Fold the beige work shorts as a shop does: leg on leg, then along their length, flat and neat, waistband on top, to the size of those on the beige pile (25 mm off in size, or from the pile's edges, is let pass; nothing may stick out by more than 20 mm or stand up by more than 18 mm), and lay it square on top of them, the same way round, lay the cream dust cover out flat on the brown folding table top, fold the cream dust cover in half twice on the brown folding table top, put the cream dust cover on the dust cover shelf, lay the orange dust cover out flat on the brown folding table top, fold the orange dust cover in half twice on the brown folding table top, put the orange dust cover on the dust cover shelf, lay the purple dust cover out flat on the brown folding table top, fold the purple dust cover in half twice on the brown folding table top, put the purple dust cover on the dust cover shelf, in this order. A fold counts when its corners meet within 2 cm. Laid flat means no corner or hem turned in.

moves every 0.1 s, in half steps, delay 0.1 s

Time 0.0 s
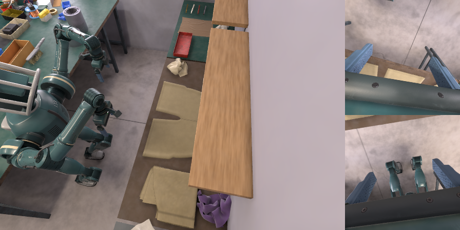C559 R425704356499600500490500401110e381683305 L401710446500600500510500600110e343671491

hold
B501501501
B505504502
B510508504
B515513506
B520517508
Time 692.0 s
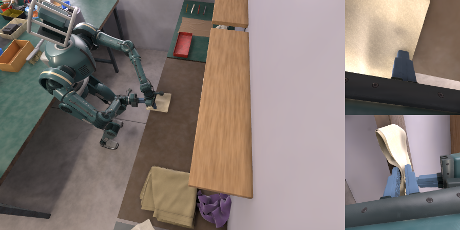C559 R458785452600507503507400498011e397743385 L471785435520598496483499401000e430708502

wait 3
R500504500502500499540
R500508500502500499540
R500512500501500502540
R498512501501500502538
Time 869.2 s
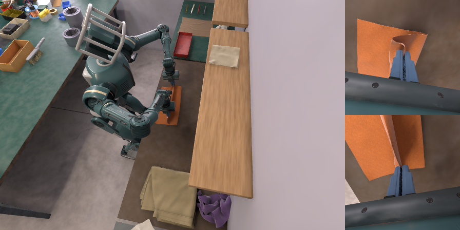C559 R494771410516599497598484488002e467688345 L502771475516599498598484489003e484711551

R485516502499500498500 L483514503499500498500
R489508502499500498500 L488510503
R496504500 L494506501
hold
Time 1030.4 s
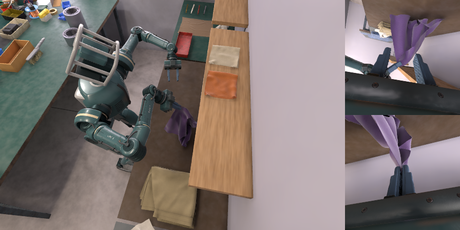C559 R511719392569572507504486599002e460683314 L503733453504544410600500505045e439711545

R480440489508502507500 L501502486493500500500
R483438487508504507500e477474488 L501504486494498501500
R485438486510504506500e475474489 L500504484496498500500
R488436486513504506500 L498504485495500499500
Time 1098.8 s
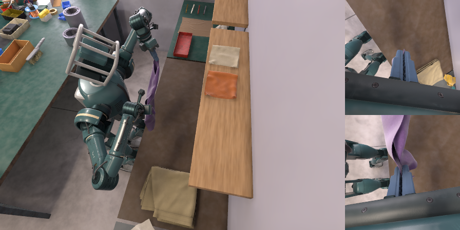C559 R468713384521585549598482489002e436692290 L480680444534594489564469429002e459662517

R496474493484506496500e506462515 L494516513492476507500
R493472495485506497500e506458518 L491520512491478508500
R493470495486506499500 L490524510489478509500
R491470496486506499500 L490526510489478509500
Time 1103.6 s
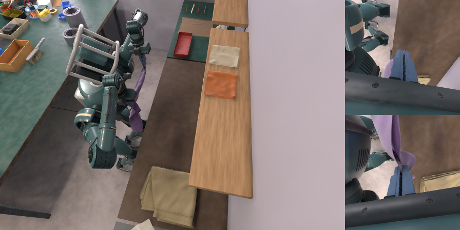C559 R451700383518597518598485484002e438672300 L462694452514598486595482473002e453670528

R526518506516496495500 L530468492507528484500e506482483
R526520506516496495500 L529468490508526486500e506480483
R526522506518494494500 L530470487507526484500e508484482
R524522505519494496500 L530472487507528484500e511488482
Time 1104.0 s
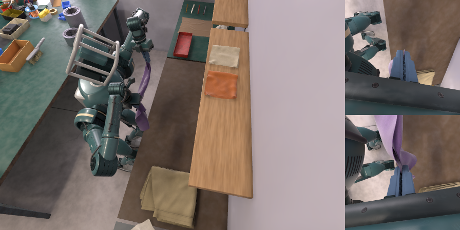C559 R457705384520593530598484486002e438679296 L469687450522597488584475453002e455666524

R522522506517494497500 L528474488508528486500e512490484
R518524508517494497500 L525476488506528487500e512490484
R515526510519494501500 L526478485506528487500
R513530511522494506500 L526480485507528489500
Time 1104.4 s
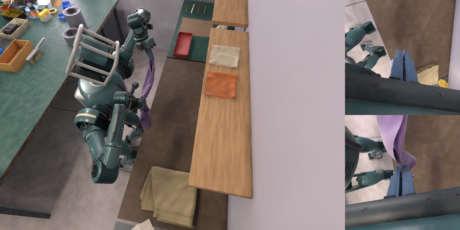C559 R461710385520588543598484488002e436688291 L475682447529595488569470434002e457664520

R512534514523492508500 L525482483507530492500
R511536519524492509500 L524482482508530493500
R510538522524492509500 L523480480508528493500
R510538525524492509500 L522482478507530492500
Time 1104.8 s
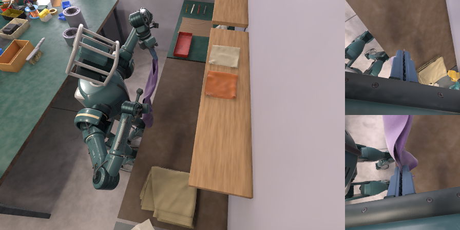C559 R464718389511580559599492492002e436698288 L480677444532594487551471419002e461663516

R510538525524492509500 L522484478507530492500e510492481
R509538527523492512500 L519486477508530491500
R509536527523492512500e506538499 L516488477508530491500
R506532527524492509500e507536500 L514492476508530493500
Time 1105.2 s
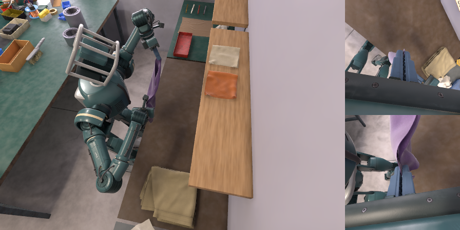C559 R466726395501569572600502498002e437707288 L485674439535592485529474408002e464661511

R506530527522494510500e506536503 L512494477508528493500
R505530529520494511500 L511496475508528493500
R506528531520494511500 L508496474509530492500
R507528533520496511500 L508498474509530492500
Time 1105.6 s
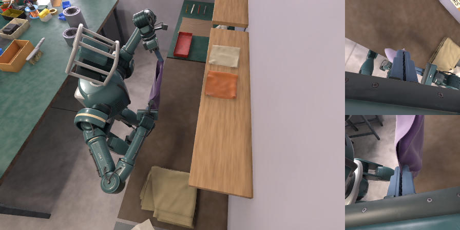C559 R467733401491556582599510504002e440716290 L488673433536592483507479403002e467661507

R506526534520496511500 L508498474508530493500
R505524536519496510500 L506498474508530493500
R503522537518496511500 L506498474508528491500
R503518533518498511500 L504498475508526493500e503496482
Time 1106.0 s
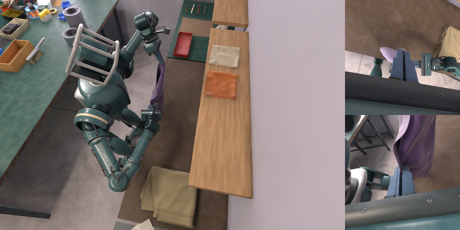C559 R468738409484542589598517509002e444726294 L489672428537591481484486402002e470660503

R504516530515498510500 L501498478506522494500
R502512524511498507500e512520514 L500498484504516495500
R500506516507498505500e508512509 L498500489502512496500
R500502507
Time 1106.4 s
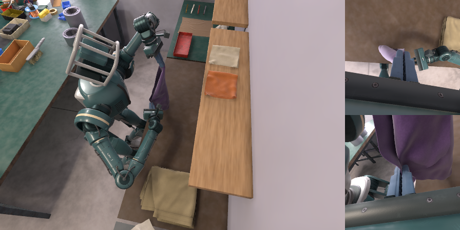C559 R469741415480532593597523513002e446732297 L490672424537590479469491405002e471660500

L499500498502502499500
hold
hold
hold
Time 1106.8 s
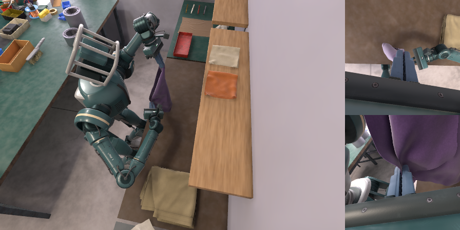C559 R469741415479531593596523514002e447732297 L489672423538590479467492406002e471660500

hold
hold
hold
hold
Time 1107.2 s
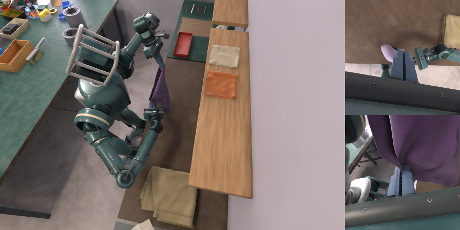C559 R469741415479531593596523514002e446732297 L489672423538590479467492406002e471660500

hold
hold
hold
hold
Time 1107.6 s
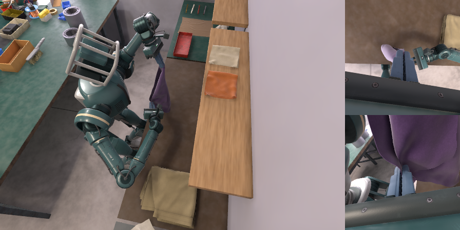C559 R469741415479531593596523514002e446732297 L489672423538590479467492406002e471660500

hold
hold
hold
R500500500502500499509
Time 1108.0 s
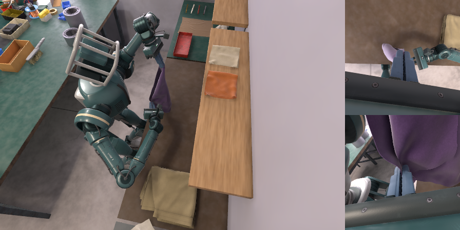C559 R469741415479531593596523514002e446732297 L489672423538590479467492406002e471660500

hold
R500500500500500500500
hold
hold
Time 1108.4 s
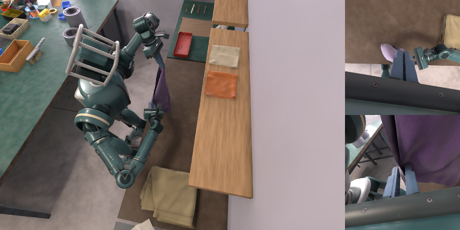C559 R469741415480531593596523514011e446732297 L489672423538590479467492406002e471660500

hold
hold
hold
hold
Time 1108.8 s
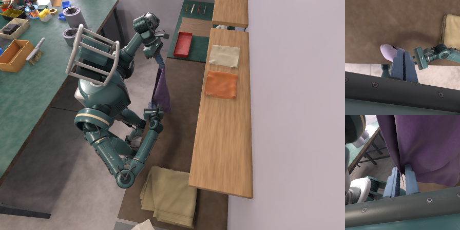C559 R469741415480531593596523514011e446732297 L489672423538590479467492406002e471660500

hold
hold
hold
hold
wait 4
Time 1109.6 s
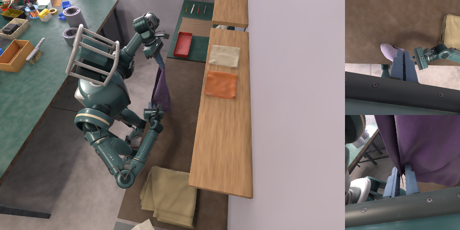C559 R469741415480531593596523514011e446732297 L489672423538590479467492406002e471660500

hold
hold
hold
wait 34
R500500500500506500500 L504502500
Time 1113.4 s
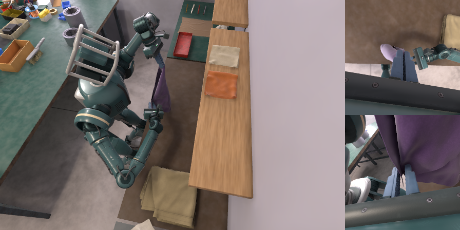C559 R469741415480531593596523514011e446732297 L489672423538590479467492406002e471660500

R499500498500512500500 L510504501
R501500497500518500500 L515506503
R502500496500522500500 L520508502
R500498496500522500500 L520506502
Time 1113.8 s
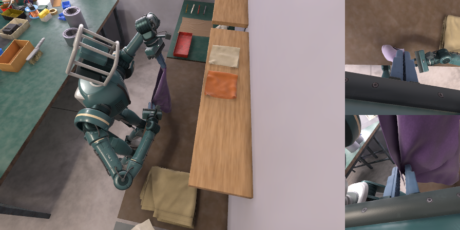C559 R469741415493531595597523499011e443730294 L493673424537590479467492406002e472661500

R500498496500518500500 L518504503
R501498497500514500500 L513504502
R502500499500510500500 L510504501
hold
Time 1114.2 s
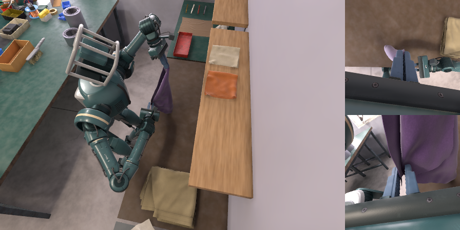C559 R469741414502531595597523491011e441726292 L496674424537590479467492406002e473662500

hold
hold
hold
hold
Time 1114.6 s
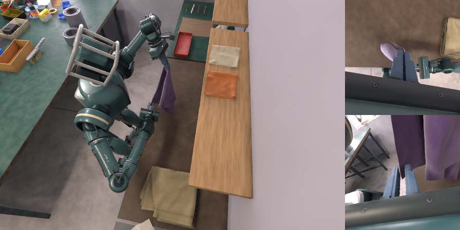C559 R469741414502531595597523490011e441726292 L496674424537590479467492406002e473662500

hold
R502502499
hold
R500500500
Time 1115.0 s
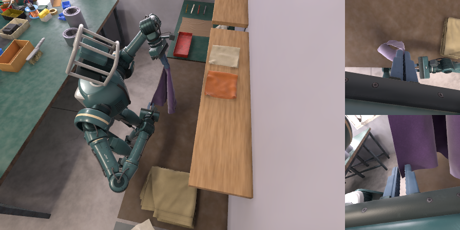C559 R469742414502531595597523490011e441727292 L496674424538590479467492406002e473662500

hold
hold
hold
hold
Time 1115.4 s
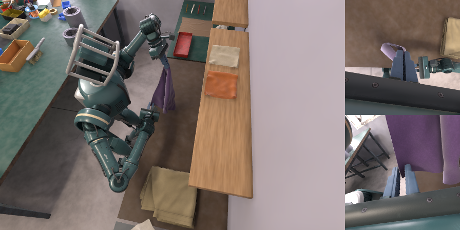C559 R469741414502531595597523490011e441727292 L496674424538590479467492406002e473662500

hold
hold
hold
hold
